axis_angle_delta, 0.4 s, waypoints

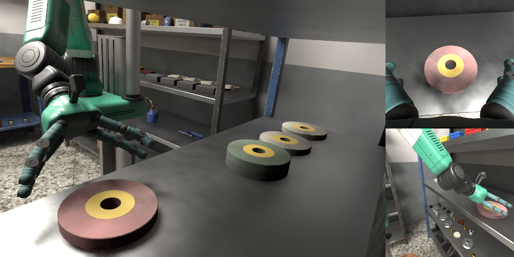R 354 610 63, 4 83 -56, 100 -4 0, 126, tips 18 -101 127, 18 101 129, -18 101 129, -18 -101 129. Camera 546 947 272, -74 -59 -32, -64 76 8

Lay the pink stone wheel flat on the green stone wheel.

position: 0.4 4.4 -2.9; rotation: 0.36 0.92 -0.15 0.6; thumb: 0.0 0.7 0.6; index: 0.0 -0.8 0.5; middle: 0.0 -0.8 0.5; ring: 0.0 0.8 0.5
